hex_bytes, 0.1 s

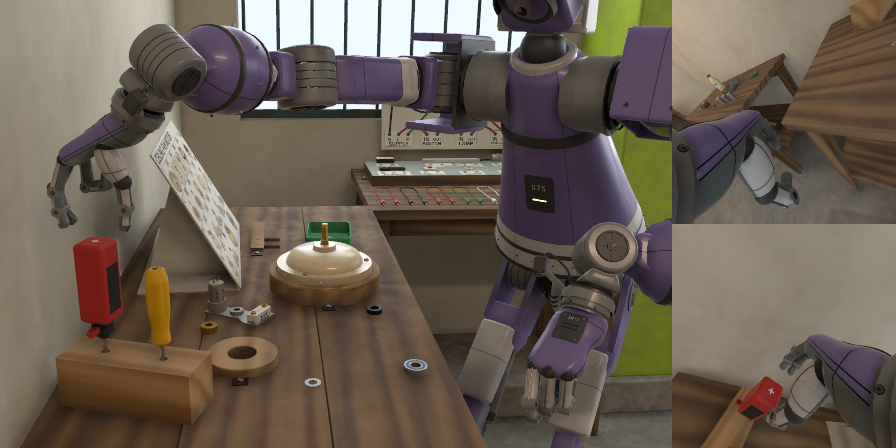R -304 253 851, -1 100 0, -98 -1 21, 62, tips 15 8 125, 24 86 126, 6 85 125, -10 40 66. L 271 487 778, -1 100 -2, 62 2 78, 23, tips 17 -20 106, 16 -74 108, 6 -43 74, -10 -40 66. Base. Camera 509, 0 29 96, 100 -1 0

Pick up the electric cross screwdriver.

7FD80280480080080059E800800800800800800800800800800800800802803865800800800C1A800800800800800800800800800800800800800800800
